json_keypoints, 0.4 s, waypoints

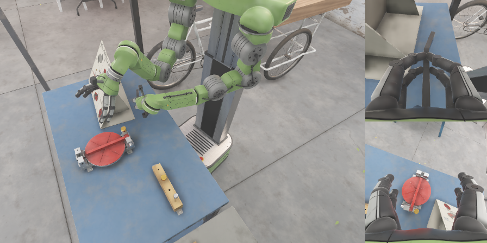R 693 -75 1126, 69 -14 -71, 4 -97 23, 126, tips 18 -74 147, 18 74 147, -18 74 147, -18 -74 147. L 420 -170 891, -21 -74 -64, -96 28 0, 0, tips 18 5 144, 18 -6 143, -18 -12 147, -18 14 146. Base. Camera 860 553 1768, -46 -41 -79, -71 71 4
{"right": {"points": [610.8, -58.2, 1211.2, 690.6, -4.1, 1109.1, 695.7, -146.3, 1142.2], "thumb": [18.4, -73.9, 146.6], "index": [18.4, 73.7, 146.7], "middle": [-18.4, 73.7, 146.7], "ring": [-18.4, -73.7, 146.7]}, "left": {"points": [445.2, -81.0, 967.7, 410.0, -166.8, 890.8, 429.2, -172.4, 890.9], "thumb": [18.0, 5.3, 144.4], "index": [18.4, -6.1, 143.4], "middle": [-18.4, -11.9, 146.5], "ring": [-18.4, 13.6, 146.3]}, "base": [0.0, 0.0, 0.000]}

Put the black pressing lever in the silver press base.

{"right": {"points": [610.0, -56.2, 1210.9, 690.3, -2.7, 1108.7, 695.1, -144.7, 1142.6], "thumb": [18.4, -73.8, 146.7], "index": [18.4, 73.6, 146.7], "middle": [-18.4, 73.6, 146.7], "ring": [-18.4, -73.6, 146.7]}, "left": {"points": [445.9, -80.8, 968.1, 410.7, -166.3, 890.9, 429.9, -172.0, 891.1], "thumb": [18.0, -0.7, 141.5], "index": [18.4, 2.0, 139.5], "middle": [-18.4, 5.1, 138.5], "ring": [-18.4, -2.7, 139.3]}, "base": [-0.2, 4.3, 0.026]}
